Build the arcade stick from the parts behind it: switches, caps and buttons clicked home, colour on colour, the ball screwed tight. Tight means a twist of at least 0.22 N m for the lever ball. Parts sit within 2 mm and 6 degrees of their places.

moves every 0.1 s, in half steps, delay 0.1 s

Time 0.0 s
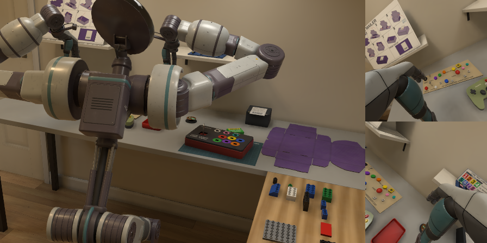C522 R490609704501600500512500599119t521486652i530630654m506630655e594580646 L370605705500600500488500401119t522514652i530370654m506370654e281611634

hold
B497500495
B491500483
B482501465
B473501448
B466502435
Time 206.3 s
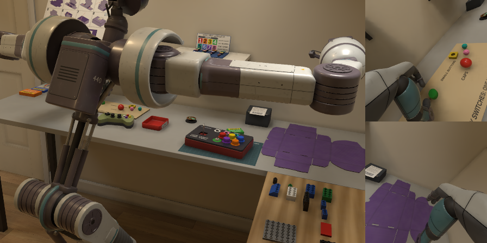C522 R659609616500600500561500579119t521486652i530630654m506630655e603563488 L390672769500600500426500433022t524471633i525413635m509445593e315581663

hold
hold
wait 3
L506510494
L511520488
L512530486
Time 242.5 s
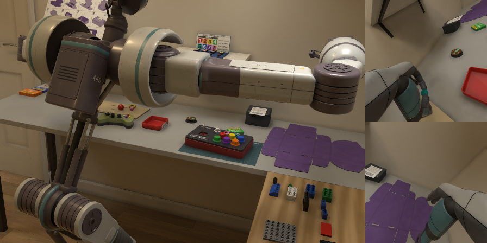C522 R659609616500600500561500579119t521486652i530630654m506630655e603563488 L461662736500600500419500442005t524461633i527427635m509446580e336587678

L598500425500518500500e559516528
L598500425500520500500e563516526
L598498425500520500500e567516525
L599500427500520500500e573518525
L598502425500520500500e577518524
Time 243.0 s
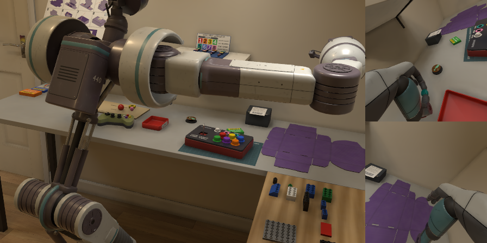C522 R659609616500600500561500579119t521486652i530630654m506630655e603563488 L485661717500600500410500456005t524461633i527427635m509445579e351591684

L600500425499520498500e579516524
L600498425499520498500e582516520
L598500425500520500500e588516519
L598500425500520500500e591514516
L596502426500520500500e594512512
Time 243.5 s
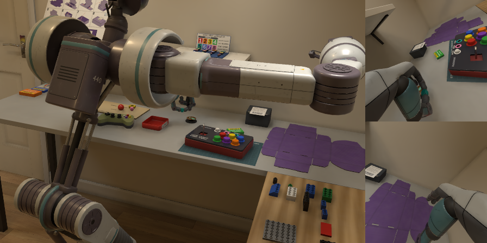C522 R659609616500600500561500579119t521486652i530630654m506630655e603563488 L510661698500600500404500472005t524461633i527427635m509445579e371595690

L599500427499518498500e595512508
L599498427500518500500e598512505
L598500425500520500500e601512502
L598500425500520500500e602510497
L598498425499520498500e601506494
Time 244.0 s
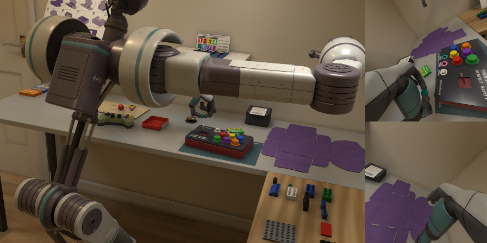C522 R659609616500600500561500579119t521486652i530630654m506630655e603563488 L534661680499600500401499489005t524461633i527427635m509445579e396598691

L596500426500520500500e603506489
L596502426500520500500e604506484
L596504426500518500500e602508478
L588510433501516497500e591510476
L571520444501514497500e574514475
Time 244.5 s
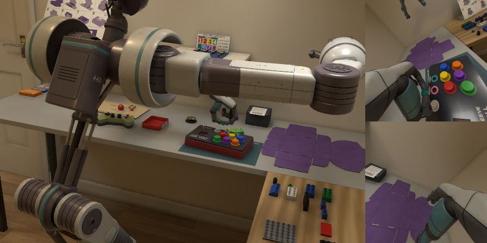C522 R659609616500600500561500579119t521486652i530630654m506630655e603563488 L558662661499600500400499506005t524461633i527427635m509445579e422599688

L549526462499510498500e550516480
L526526481
L508520493
L502508499
hold
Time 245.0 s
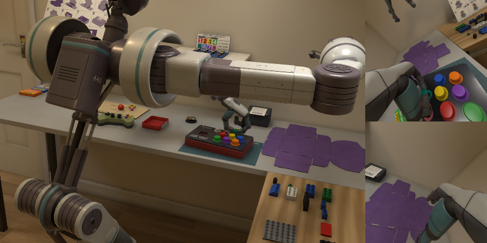C522 R659609616500600500561500579119t521486652i530630654m506630655e603563488 L569667652500600500401500513005t524461633i527427635m509445579e434602683

L500500500
hold
hold
hold
hold
L502506499
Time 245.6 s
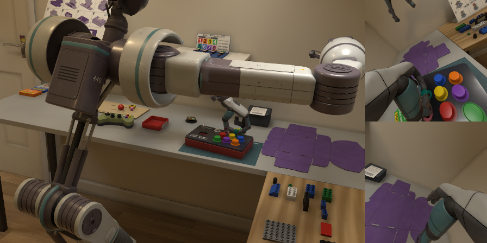C522 R659609616500600500561500579119t521486652i530630654m506630655e603563488 L569667652500600500401500513005t524461633i527427635m509445579e434603683

L503510501
L502512499
L503508501
L500508500
L500506500
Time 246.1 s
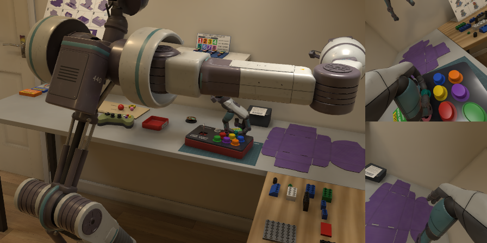C522 R659609616500600500561500579119t521486652i530630654m506630655e603563488 L570669652500600500401500513005t524461633i527427635m509445579e434604683

hold
L500502500
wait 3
Lt501495498i500505498
Lt500501500i500501500
Li500499500
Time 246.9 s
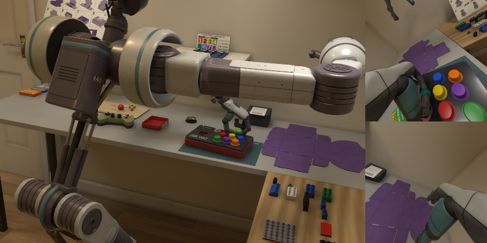C522 R659609616500600500561500579119t521486652i530630654m506630655e603563488 L570670652500600500401500513005t524462633i527427635m509445579e434604683

hold
Lt500501500i500499500
Li500499500
Lt500505499i499494500m500500501
Lt500505500i499491500m500501506
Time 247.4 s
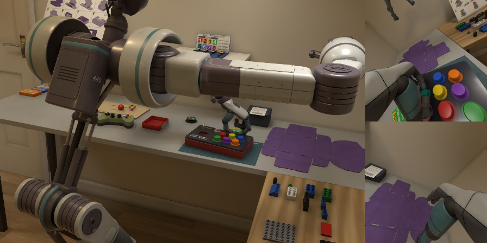C522 R659609616500600500561500579119t521486652i530630654m506630655e603563488 L570670652500600500401500513008t524464633i527425635m509445579e434604683

Li498491501m500500507
Lt500499501i498493501m499500507
Lt500497500m499500507
Lt500497500m500501506
L500496500m500500505
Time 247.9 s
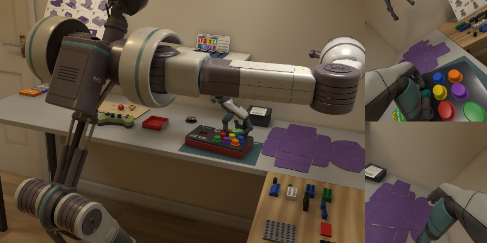C522 R659609616500600500561500579119t521486652i530630654m506630655e603563488 L570670652500600500401500513016t524467633i526416635m508445588e434604683

L500484500i499499501
L492476500i500501501
L478476503i500503500
L468484506i500504500
L473492506
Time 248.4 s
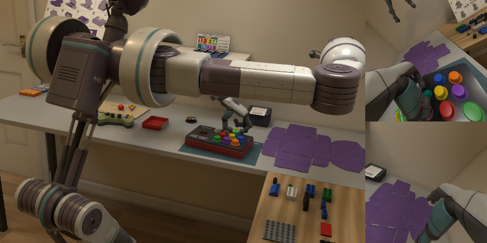C522 R659609616500600500561500579119t521486652i530630654m506630655e603563488 L568666652500600500401500513014t524465633i525416636m508445593e432603684

L482498503i500501500
L494502500
hold
hold
hold
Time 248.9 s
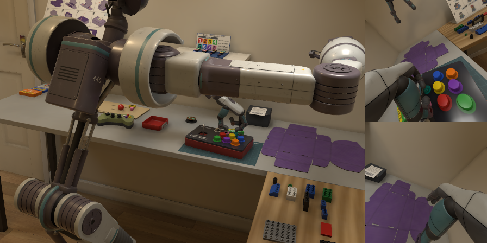C522 R659609616500600500561500579119t521486652i530630654m506630655e603563488 L564665653500600500401500513013t524465633i526418636m508445593e429602685

hold
L498506501
L500516500e502500499
L500528500
L501532502
L498536501
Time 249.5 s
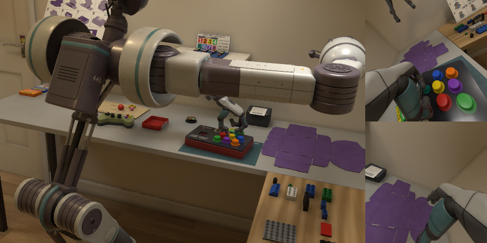C522 R659609616500600500561500579119t521486652i530630654m506630655e603563488 L564667653501600500401501513012t524465633i526420633m508445593e429602685

L496536501
L496536499i499497504
Li499496506
hold
Li498495508
Li498494508
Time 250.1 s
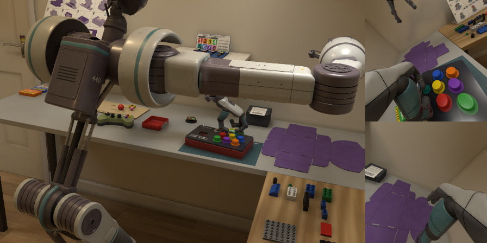C522 R658609615500600500561500579119t521486652i530630654m506630655e603563488 L565668653503600499401503512012t524465633i527421631m508445593e428604685

L494528500t500501500i498492508
L494518500i498491508
L490500503i498490508
L483480507i498490508
L465472523503494503500i498491506
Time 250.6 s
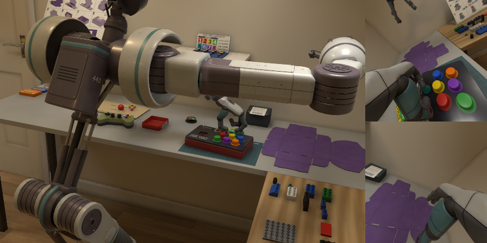C522 R659609616500600500561500579119t521486652i530630654m506630655e603563488 L563666653501600499401502513014t524466633i526417637m508445593e428603685

L440472544503488503500e440474523
L418480559501484502500i501504496e415478524
L406488567500484500500i501507494e402484520
L402498568498482501500i501506495e395492514
L404500568498482501500e396494509
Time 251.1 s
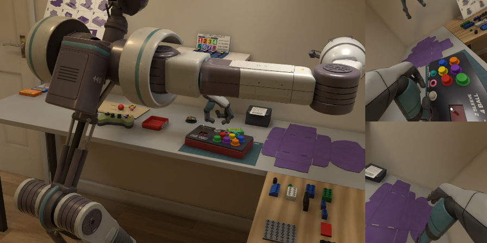C522 R659609616500600500561500579119t521486652i530630654m506630655e603563488 L546661666501600500400501502015t524466633i525416636m508445593e412599690

L404502568501482502500e399494504
L404502568501482502500e399492500
L403500570500482500500e403486497
L402502568498482501500
L403502570500482500500
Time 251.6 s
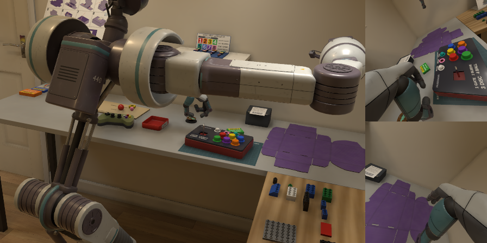C522 R659609616500600500561500579119t521486652i530630654m506630655e603563488 L522661683501600500401501486015t524466633i526417635m508445593e386597691

L404502568501482502500
L404500570501480502500e411482484
L404500568498480501500e412478481
L404500570500482500500e416480478
L404502568500482500500e419484475
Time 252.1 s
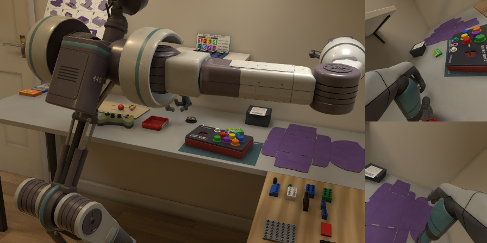C522 R659609616500600500561500579119t521486652i530630654m506630655e603563488 L498661701501600500405501470015t524466633i526417635m508445593e362593688

L404502568501482502500e423482474
L402502568498482501500e428482472
L403500570500482500500e432482471
L403500570500480500500e434482470
L404500568500480500500e440482470
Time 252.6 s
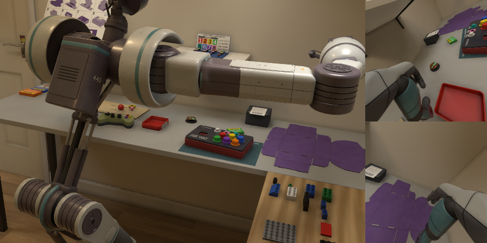C522 R659609616500600500561500579119t521486652i530630654m506630655e603563488 L474662718500600500411500455015t524466633i526417635m508445593e343589681

L404500568500482500500e445482471
L404500570501482502500e449482472
L404502568501482502500e454484473
L406504567500482500500e458486473
L407514565500482500500e463490474
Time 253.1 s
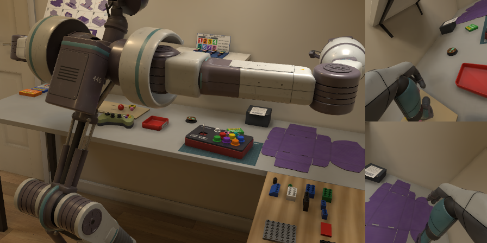C522 R659609616500600500561500579119t521486652i530630654m506630655e603563488 L450661735500600500419500442015t524466633i526417635m508445593e329585674

L419530557500484500500e473500479
L440542544500486500500e486504488
L464546526
L485534513503496501500
L495522504503498501500
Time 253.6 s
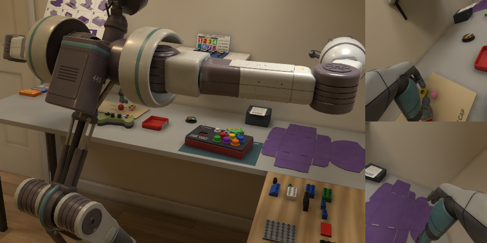C522 R659609616500600500561500579119t521486652i530630654m506630655e603563488 L435670746500600499426500433015t524466633i526417635m508445593e323584670

L500510500
hold
hold
hold
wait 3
L505504496
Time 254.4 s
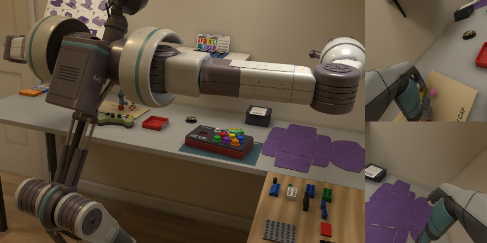C522 R659609616500600500561500579119t521486652i530630654m506630655e603563488 L434672747500600500426500432015t524466633i526417635m508445593e324586670

L510512491
L515520487
L515526487
L512526490
L506524494
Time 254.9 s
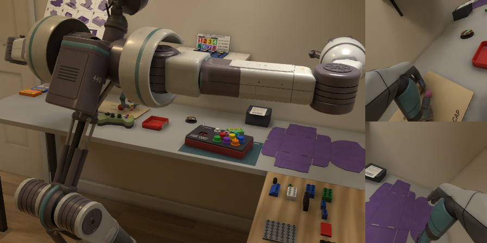C522 R659609616500600500561500579119t521486652i530630654m506630655e603563488 L437676744500600500426500433015t524466633i526417635m508445593e325587670

L502516499
L502510499
L500504500
hold
hold
hold
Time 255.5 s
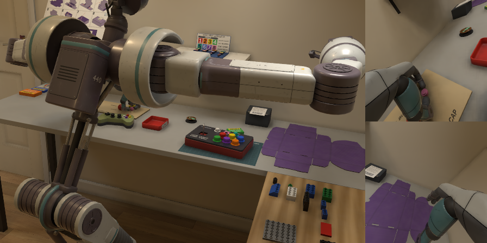C522 R659609616500600500561500579119t521486652i530630654m506630655e603563488 L438679744500600500426500432015t524466633i526417635m508445593e326589670

Lt500499500i500504500
Lt500498500i501505500
Lt500497500i501505500
Lt500497500i501505500
Lt500497500i500505500
Lt500497500i500505500
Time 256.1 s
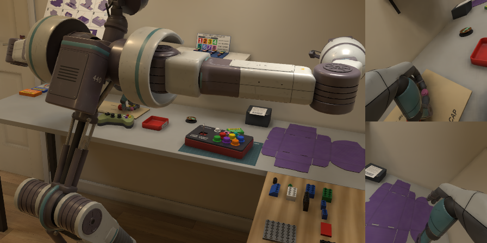C522 R659609616500600500561500579119t521486652i530630654m506630655e603563488 L438679744500600500426500432008t524463633i527424636m508445593e326589670

Lt500500499i500502499
Lt501496498i501505497m500500497
L500502500t501492496i502508495m500501496
Lt501490496i502509495
L500496500t501489496i502510496m500500496
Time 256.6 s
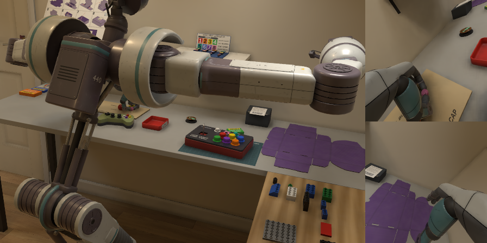C522 R659609616500600500561500579119t521486652i530630654m506630655e603563488 L438679744500600500426500432005t524462632i527426634m508446590e326589670

L500486500m500500496
L503470497m500500496
L507452496500502500500m500500496
L521438485
L541430470500506500500i501510495m500500496e505478509
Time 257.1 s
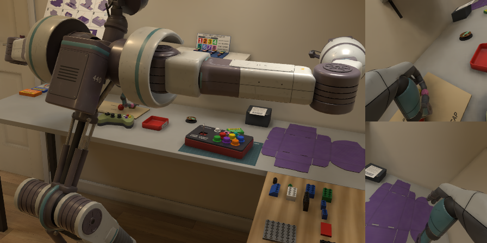C522 R659609616500600500561500579119t521486652i530630654m506630655e603563488 L439672743500600500426500433005t524461632i527427635m508446584e325587670

L565442452498508501500e518486517
L585460442498508501500m500499497e533496525
L597482434498508501500
L600494431500508500500
L597500430500508500500
